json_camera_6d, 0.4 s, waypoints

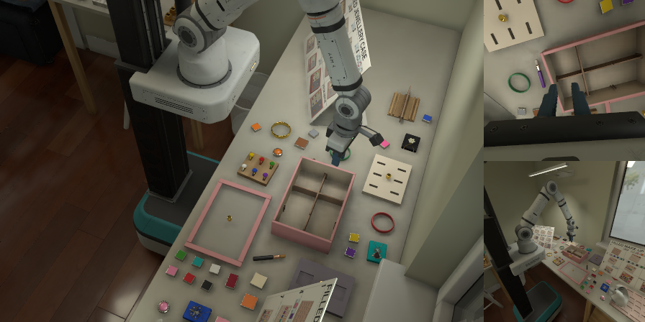R 267 -8 1403, -1 61 79, -56 65 -51, 22. Base. Camera 1279, 0 -60 -80
{"arm": {"position": [0.267, -0.008, 1.403], "rotation": [0.826, 0.448, -0.340, -0.563, 0.652, -0.508], "gripper": 0.022}, "base": [0.000, 0.000, 0.000]}

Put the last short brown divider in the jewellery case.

{"arm": {"position": [0.397, -0.062, 1.440], "rotation": [0.536, 0.674, -0.508, -0.844, 0.423, -0.329], "gripper": 0.022}, "base": [0.000, 0.000, 0.000]}
